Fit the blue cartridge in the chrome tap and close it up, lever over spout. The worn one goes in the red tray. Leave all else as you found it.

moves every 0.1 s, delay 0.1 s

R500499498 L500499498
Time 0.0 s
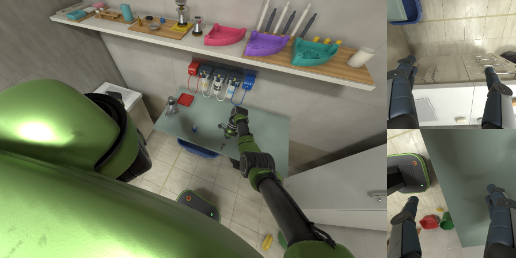C558 R558705353500600500552500585126t500425646i512574647m488574647e561624285 L372697375500600500448500415126t500575645i512426647m488426647e429639318

R500496498e500494503 L500496498
R500489498e500487502 L500489499e499489502
R500480498e500480502 L501480499e499481502
R500474498e500475501 L501474499e500476502
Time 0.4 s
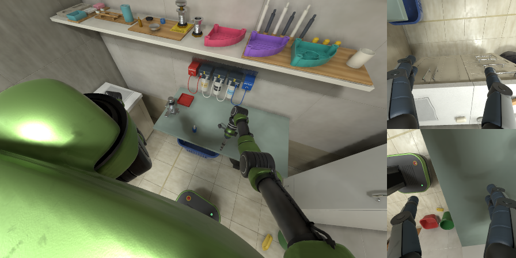C558 R558704353500600500552500585126t500425646i512574647m488574647e561625285 L372696375500600500448500415126t500575645i512426647m488426647e429639318

R501475497e500473502 L501475498e500474502
R501481497e500475503 L500481498e499478502
Re500484504 L500490498
hold
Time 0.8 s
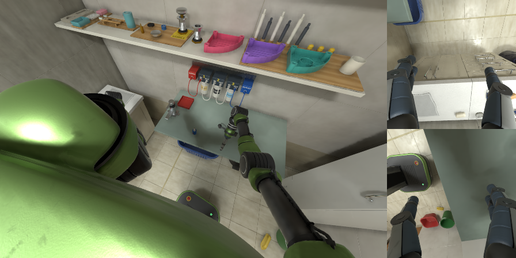C558 R558705353500600500552500585126t500425646i512574647m488574647e561625285 L372697376500600500448500415126t500575645i512426647m488426647e429640318

hold
R500498499
hold
L501498498
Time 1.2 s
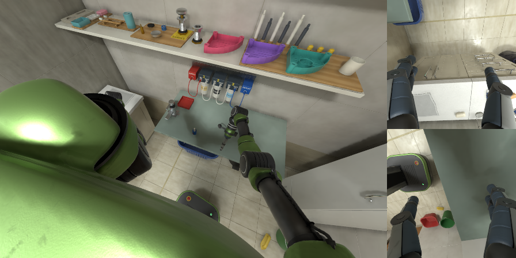C558 R558704353500600500552500585126t500425646i512574647m488574647e561624285 L372697375500600500448500415126t500575645i512426647m488426647e429639318

R502501496501503500500t500506500i500494500m500494500 L506499498500501500500t500494500i500506500m500506500
R508509492501511498500t500512500i500488500m500488500 L520503499500503499500t500488500i500512500m500512500
R517517487502521496500i500489500m500489500 L539507499499506498500t500488500i500512500m500512500
R525524480502533494500t500511499i500490499m500490499 L559511498499510497500t500489500i500511500m500511500
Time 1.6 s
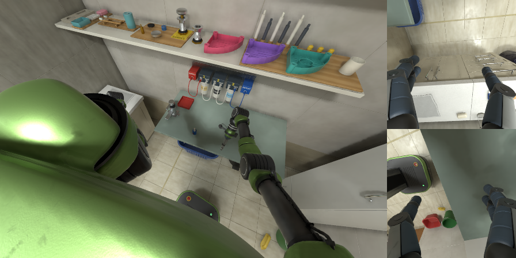C558 R561707351502600501562498578111t500435646i512563647m488563647e562628281 L379698376501600499445500417111t500565646i512437647m488437647e433641316

R532524473503542494500t500511500i500489500m500489500 L573513498499513497500t500489500i500511500m500511500
R536519465503549494500t500511500i500489500m500489500 L581515496500517498500t500489500i500511500m500511500
R538509458503553495500t500512500i500488500m500488500 L585515493501520498500t500489500i500511500m500511500
R537494452504555496500t500501500i500499500m500499500 L586514489501522498500i500504500m500504500
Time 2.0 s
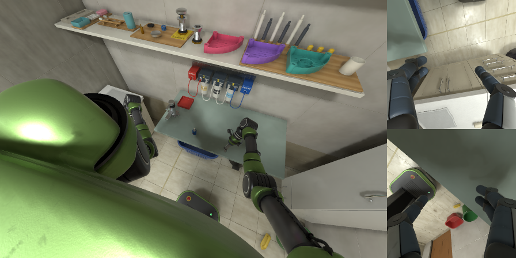C558 R571714342510600500591491540089t500446646i512552647m488552647e565639268 L402703375503600498432501427089t500554646i512448647m488448647e443648310

R533482446504554496500t500514500i500489500m500489500 L586512487501522498500t500487500i500510500m500510500
R527472439505552497500t500504500i500496500m500496500 L586510486500523498500t500497500i500504500m500504500
R519469434504550498500 L586508486500524499500t500498500i500504500m500504500
R507470431504548501500t500499500i500499500m500499500 L587505487501525499500
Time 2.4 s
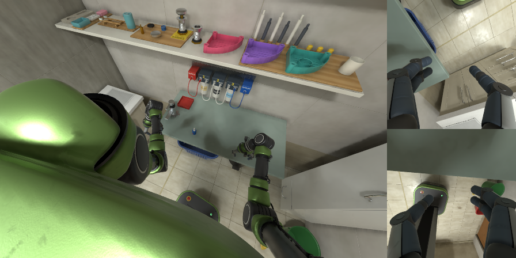C558 R583707320513599497593487466072t500455646i512544647m488544647e562655235 L438708371504600497412502452072t500545646i512455647m488455647e458655295

R497475433503545503500 L588502489501526499500
R489482443502538505500 L588499491501527499500
R487488458501528506500 L588497491501527499500
R491493476500516504500 L588495489502526499500
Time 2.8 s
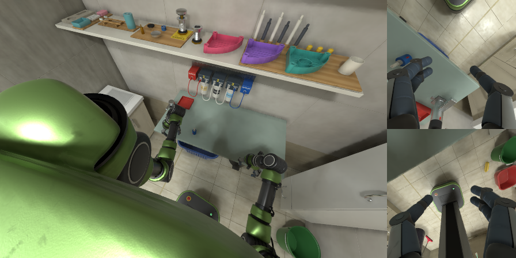C558 R581699300506600496566493426072t500455646i512544647m488544647e554658212 L469708368503600498401502484072t500545646i512456647m488456647e465657289

R495497489500507502500 L588494487502526498500
L587493484502525498500
R500500498500501500500 L586491481502525498500
L585490479504526497500
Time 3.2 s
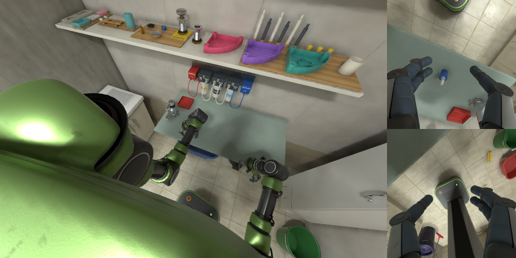C558 R579699297504600496562494421072t500455646i512544647m488544647e552658209 L497706364503600499401503512072t500545646i512456647m488456647e469656287

L585489478506527495500
L585488479508528493500
L584488479509528492500
L580488477509527491500
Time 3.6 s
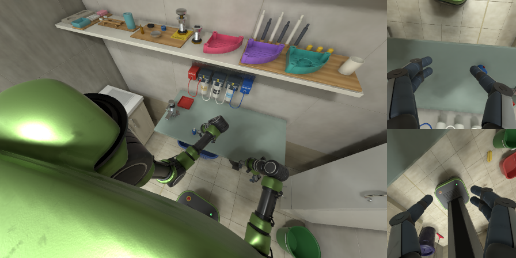C558 R579699297504600496561494421072t500455646i512544647m488544647e552658209 L528702356508600505411505545072t500545646i512456647m488456647e475656287

L574487475508525491500
L561488476507521491500
L546490480505515493500
L526493488503509495500
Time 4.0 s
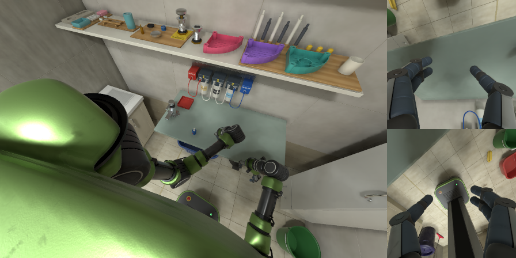C558 R579699297504600496561494421072t500455646i512544647m488544647e551658209 L553699348520597511428507569072t500545646i512456647m488456647e481655285

L512496494
hold
L500499500
hold
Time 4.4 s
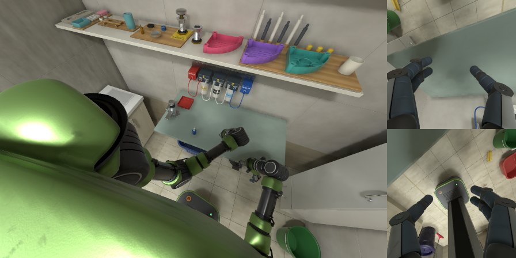C558 R579699297504600496561494421072t500455646i512544647m488544647e552658209 L559697345524597511433508573072t500545646i512456647m488456647e483654284

hold
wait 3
R498499499 L498499499
hold
R498499499
